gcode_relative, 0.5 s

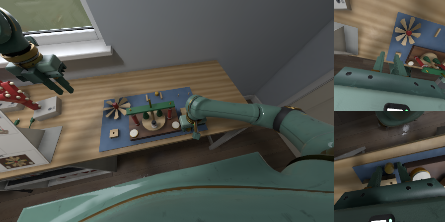R 345 -172 24, 0 0 -100, 0 100 0, 42. L 500 297 259, 0 0 -100, 0 -100 0, 26. Base. Camera 148 -14 569, 51 -11 -85, -21 -98 0

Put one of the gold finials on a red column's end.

T1 G91 G1 X-0.1 Y0.3 Z-0.3 A0.0 B0.0 C0.0 S1.9
